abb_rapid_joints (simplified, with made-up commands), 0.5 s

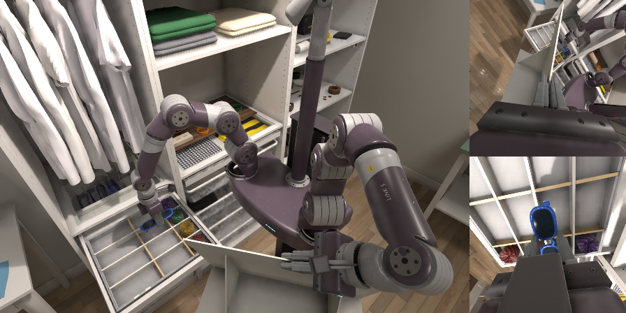R joints 16 23 32 96 -1 31 -16, 413 -288 101, -3 0 -100, 1 -100 0, 35. L joints 50 -7 26 83 -138 -105 -89, 329 286 461, 23 -72 -65, -70 -59 41, 7. Torso joints 803. Base. Camera 578 450 959, -47 -62 -63, -78 63 -4
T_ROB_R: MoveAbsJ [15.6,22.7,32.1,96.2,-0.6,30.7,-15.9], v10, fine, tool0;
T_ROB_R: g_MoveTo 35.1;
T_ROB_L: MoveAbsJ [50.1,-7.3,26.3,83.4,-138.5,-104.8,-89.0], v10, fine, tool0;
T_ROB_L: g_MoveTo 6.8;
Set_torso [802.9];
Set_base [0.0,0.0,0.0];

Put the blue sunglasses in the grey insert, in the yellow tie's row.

T_ROB_R: MoveAbsJ [6.4,47.0,19.9,67.1,0.2,46.9,-6.9], v300, fine, tool0;
T_ROB_R: g_MoveTo 25.2;
T_ROB_L: MoveAbsJ [50.2,-7.3,26.3,83.4,-138.4,-105.1,-89.0], v10, fine, tool0;
T_ROB_L: g_MoveTo 0.0;
Set_base [-0.1,-0.1,0.0];
